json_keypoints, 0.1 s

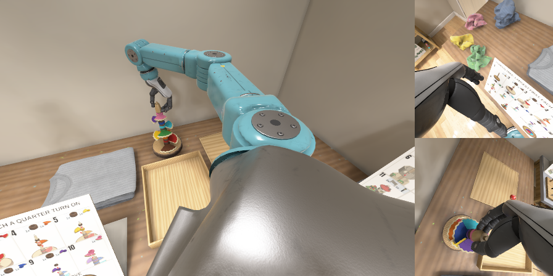R 479 -566 261, 40 12 -91, -87 -25 -42, 26, tips 15 25 124, 24 64 125, 6 67 125. L 586 131 405, -31 -40 -86, -79 -40 47, 96, tips 15 12 123, 21 -106 124, 4 -106 125. Base. Head -71 43. Camera 81 -78 630, 24 -69 -69, -94 -33 0
{"right": {"points": [430.2, -579.7, 369.6, 498.7, -560.1, 270.4, 458.9, -571.5, 251.2], "thumb": [15.0, 24.6, 124.4], "index": [24.2, 63.8, 125.3], "middle": [6.1, 66.6, 125.1]}, "left": {"points": [622.9, 178.8, 509.0, 540.1, 107.9, 432.3, 631.7, 154.3, 378.3], "thumb": [15.2, 12.0, 123.1], "index": [21.2, -105.7, 124.2], "middle": [4.1, -106.2, 125.3]}, "base": [0.0, 0.0, 0.000], "head": [-1.234, 0.756]}

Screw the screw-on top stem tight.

{"right": {"points": [434.3, -590.0, 369.6, 500.7, -554.8, 272.2, 457.2, -577.9, 249.3], "thumb": [15.0, 19.6, 124.3], "index": [24.2, 70.8, 125.3], "middle": [6.1, 72.6, 125.1]}, "left": {"points": [623.1, 178.7, 508.9, 540.2, 107.9, 432.2, 631.8, 154.2, 378.1]}, "base": [0.0, 0.1, 0.000], "head": [-1.232, 0.756]}
